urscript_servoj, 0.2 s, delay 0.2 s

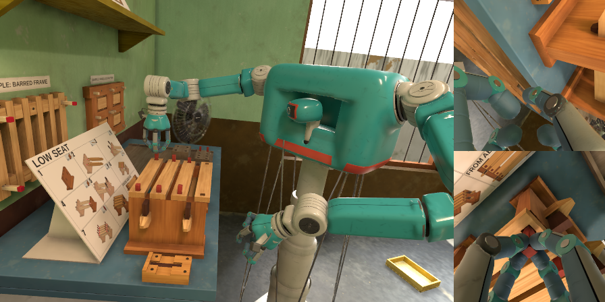R joints 51 60 -44 98 -103 97 76, 468 -338 208, -1 0 -100, -83 56 1, 6, tips 0 -9 122, 9 0 122, 0 10 122, -10 0 122. L joints 47 46 -75 100 -106 27 26, 432 69 79, 20 -71 -68, 81 -27 52, 6, tips 0 0 123, 19 0 91, 0 -19 91, -19 0 91. Torso joints 591. Base. Camera 865 456 505, -64 -70 -31, -76 65 10
servoj([0.8826, 1.0464, -0.7652, 1.7082, -1.8007, 1.7016, 1.3343]) # right
rq_move(243) # right
set_thumb([0.000, -0.009, 0.122]) # right
set_index([0.009, 0.000, 0.122]) # right
set_middle([0.000, 0.010, 0.122]) # right
set_ring([-0.010, 0.000, 0.122]) # right
servoj([0.8259, 0.8004, -1.3033, 1.7418, -1.8538, 0.4739, 0.4591]) # left
rq_move(243) # left
set_thumb([0.000, 0.000, 0.123]) # left
set_index([0.019, 0.000, 0.091]) # left
set_middle([0.000, -0.019, 0.091]) # left
set_ring([-0.019, 0.000, 0.091]) # left
set_torso([0.591])
set_base([0.000, 0.000, 0.0000])

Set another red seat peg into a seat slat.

servoj([0.8647, 1.0455, -0.7707, 1.7275, -1.8114, 1.6880, 1.3485]) # right
rq_move(255) # right
set_thumb([0.000, 0.007, 0.112]) # right
set_index([-0.014, -0.001, 0.106]) # right
set_middle([0.000, -0.012, 0.107]) # right
set_ring([0.012, -0.001, 0.107]) # right
rq_move(244) # left
set_index([0.019, 0.000, 0.092]) # left
set_middle([0.000, -0.020, 0.091]) # left
set_ring([-0.019, 0.000, 0.092]) # left
